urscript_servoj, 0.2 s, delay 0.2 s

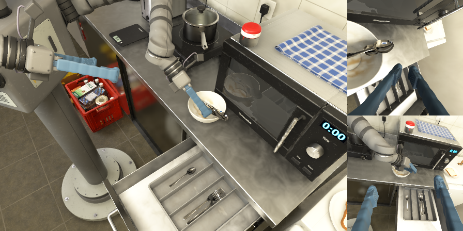R joints 80 49 -29 139 -127 106 -17, 419 -110 1284, 60 59 -54, 80 -49 36, 124. L joints 106 29 -113 106 -149 59 117, 669 37 1043, 73 -26 -64, 28 -74 61, 15. Camera 726 -475 1660, -20 59 -79, 95 31 -1
servoj([1.3970, 0.8582, -0.5124, 2.4210, -2.2108, 1.8490, -0.3051]) # right
rq_move(0) # right
servoj([1.8547, 0.5111, -1.9682, 1.8547, -2.5943, 1.0327, 2.0446]) # left
rq_move(224) # left

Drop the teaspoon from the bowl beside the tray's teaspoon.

servoj([1.3998, 0.8577, -0.5149, 2.4210, -2.2124, 1.8512, -0.3043]) # right
servoj([1.9569, 0.7058, -2.0756, 1.9666, -2.5599, 0.8162, 1.7297]) # left
